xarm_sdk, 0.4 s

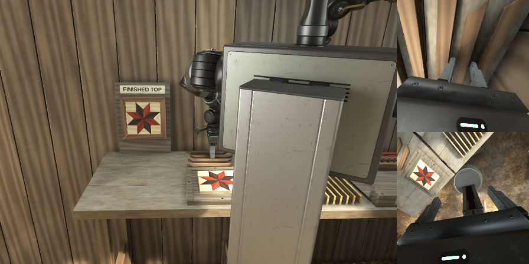R 317 12 453, 0 0 -100, 0 -100 0, 110. L 572 468 23, -1 0 -100, 86 51 0, 36. Base. Camera -673 -91 654, 83 43 -35, 46 -89 2
right.set_servo_cartesian([316.9, 12.5, 452.6, 180.0, 0.1, 0.0])
right.set_gripper_position(850)
left.set_servo_cartesian([571.8, 467.6, 22.6, -179.8, -0.2, 120.8])
left.set_gripper_position(277)
base.move(0.0, 0.0, 0.0)

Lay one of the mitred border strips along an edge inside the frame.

right.set_servo_cartesian([316.8, 12.5, 452.7, 180.0, 0.0, 0.0])
left.set_servo_cartesian([571.4, 467.4, 25.8, -179.8, -0.2, 120.7])
left.set_gripper_position(2)
